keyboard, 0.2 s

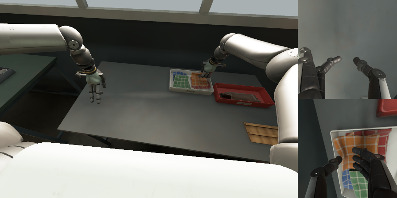R 427 542 607, 5 95 31, -12 31 -94, 26, tips 0 -23 145, 23 21 147, 0 21 147, -23 21 146. L -294 488 401, 0 100 1, 13 -1 99, 30, tips 0 25 145, 23 -95 136, 0 -23 147, -23 -102 129. Base. Head 5 56. Camera 1443, 0 83 56, 100 0 0

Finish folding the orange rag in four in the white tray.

R> a9 f4 w19 i2
